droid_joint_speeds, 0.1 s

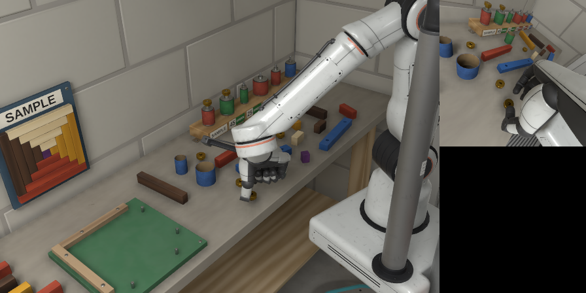R joints -69 -2 131 -61 87 121, 313 267 30, 12 7 -99, 55 -84 1, 20, tips 24 37 155, 24 96 157, 9 62 105, -14 57 94, -30 55 84. Torso joints 410. Base. Camera -517 894 832, 71 -46 -54, -57 -82 -5

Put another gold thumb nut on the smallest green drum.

[0.01, 0.05, 0.01, 0.01, -0.08, 0.07, 0.85, 0.000, 0.000, 0.000, 0.000, 0.000, 0.000, 0.000, 0.000, 0.000, 0.000, 0.000, 0.000, 0.000, 0.000, 0.000, 0.000, 0.000, 0.000, 0.00]
